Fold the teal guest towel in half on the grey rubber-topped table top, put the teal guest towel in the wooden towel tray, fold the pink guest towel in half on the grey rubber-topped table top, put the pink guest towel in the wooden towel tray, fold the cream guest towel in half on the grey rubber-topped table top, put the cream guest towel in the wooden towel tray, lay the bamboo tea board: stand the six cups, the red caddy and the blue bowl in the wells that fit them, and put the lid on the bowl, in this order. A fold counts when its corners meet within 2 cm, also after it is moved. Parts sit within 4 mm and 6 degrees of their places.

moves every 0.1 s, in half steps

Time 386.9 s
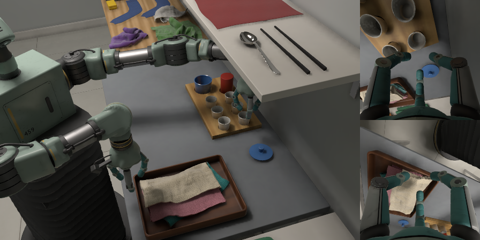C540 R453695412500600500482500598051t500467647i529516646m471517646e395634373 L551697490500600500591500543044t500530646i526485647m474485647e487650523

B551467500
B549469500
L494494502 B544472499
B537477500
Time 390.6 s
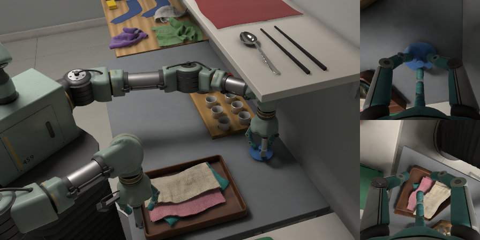C540 R462695385500600500482500598051t500467647i529516646m471517646e405634342 L558716463500600500590500543034t500525647i522487647m479487647e496661497

Li496503500m505503500
Lt500494500
Lt500494500i496503500m505503500
Lt500494500i496502500m505503500
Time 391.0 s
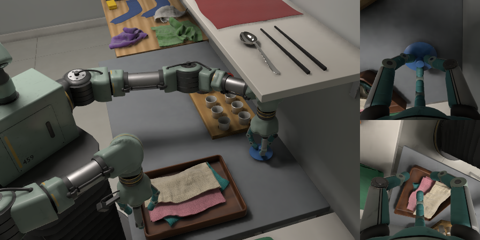C540 R462695385500600500482500598051t500467647i529516646m471517646e405634342 L558716463500600500590500543021t500517647i517490647m484491647e496661497

Lt500494500i496502500m505503500
Lt500499499i495502500m505503500
Lt500498499i499500500m502501499
Lt500494497i495503497m506504496
Lt500490496i492505495m509506494
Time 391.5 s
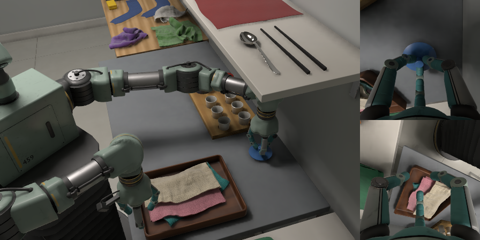C540 R462695385500600500482500598051t500467647i529516646m471517646e405634342 L558716463500600500590500543015t500514647i515492647m486492647e496661497

Lt500489495i489507494m512507493
hold
hold
Lt500491496
Lt500494497i492504496m508505496
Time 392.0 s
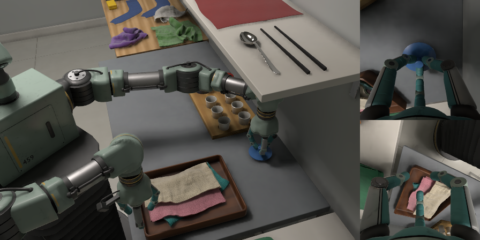C540 R462695385500600500482500598051t500467647i529516646m471517646e405634342 L558716463500600500590500543014t500513647i515492646m487492647e496661497

L496496501
hold
hold
L496488501
L494480500
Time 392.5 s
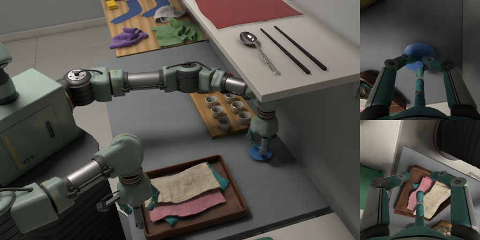C540 R462695385500600500482500598051t500467647i529516646m471517646e405634342 L558716463500600500590500543014t500513647i515492646m487492647e496661498

L494468500
L494458500
L496442501
L493430504t500493497i491505496m509506495
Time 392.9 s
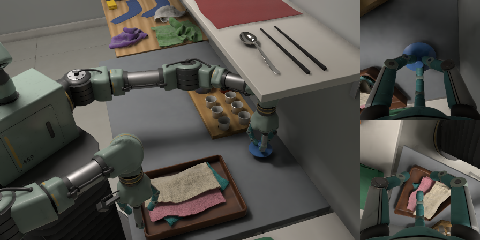C540 R462695385500600500482500598051t500467647i529516646m471517646e405634342 L558711463500600500590500543014t500513647i515492646m487492647e496658498

L485422516t500492497i490505495m510507495
L474422531t500491496i489506494m511507494
L458430553
L446442572
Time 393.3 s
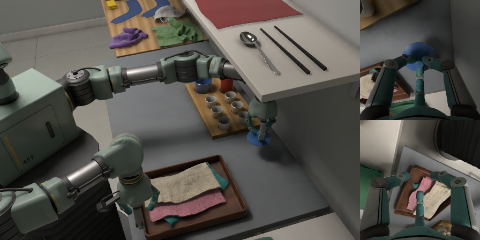C540 R462695384500600500482500598051t500467647i529516646m471517646e405634342 L556700467500600500591500542014t500513647i514492646m487492647e495652503

L437454585
L435464592
L436474597
L440482601
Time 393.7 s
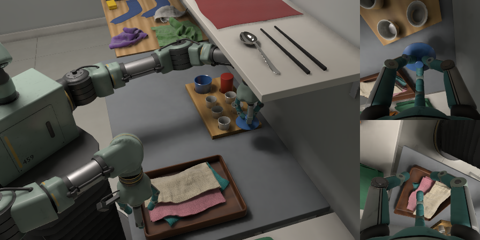C540 R462695385500600500482500598051t500467647i529516646m471517646e405634342 L547694481500600500590500543014t500513647i514492646m487492647e489651520

L440488604
L441490605
L442492607
L444492606
